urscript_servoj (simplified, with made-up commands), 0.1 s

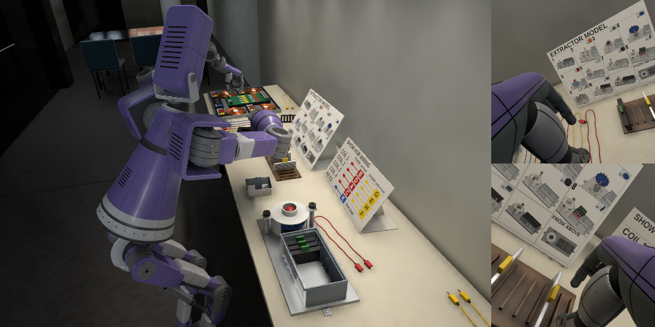R joints 100 1 -83 72 33 -94 96, 590 60 122, 0 0 -100, 89 -46 0, 24, tips 15 20 124, 15 74 125, 7 43 74, -10 40 66. L joints 131 70 -81 102 84 -76 25, 539 320 365, 0 -1 -100, -99 15 0, 22, tips 15 -22 125, 15 -73 126, 6 -43 74, -10 -40 66. Torso joints 403. Base. Camera -364 -1013 883, 50 71 -49, 80 -60 -6
right: servoj([1.7366, 0.0111, -1.4568, 1.2563, 0.5819, -1.6485, 1.6798])
right: rq_move(191)
right: set_thumb([0.015, 0.020, 0.124])
right: set_index([0.015, 0.074, 0.125])
right: set_middle([0.007, 0.043, 0.074])
right: set_ring([-0.010, 0.040, 0.066])
left: servoj([2.2868, 1.2295, -1.4093, 1.7851, 1.4639, -1.3230, 0.4304])
left: rq_move(198)
left: set_thumb([0.015, -0.022, 0.125])
left: set_index([0.015, -0.073, 0.126])
left: set_middle([0.006, -0.043, 0.074])
left: set_ring([-0.010, -0.040, 0.066])
set_torso([0.403])
set_base([0.000, 0.000, 0.0000])

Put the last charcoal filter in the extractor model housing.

right: servoj([1.7299, -0.0086, -1.4604, 1.1851, 0.5731, -1.5960, 1.6496])
right: rq_move(190)
right: set_thumb([0.015, 0.019, 0.125])
right: set_index([0.015, 0.075, 0.125])
right: set_middle([0.007, 0.044, 0.074])
left: set_ring([-0.010, -0.040, 0.065])
set_base([0.000, 0.000, -0.0001])
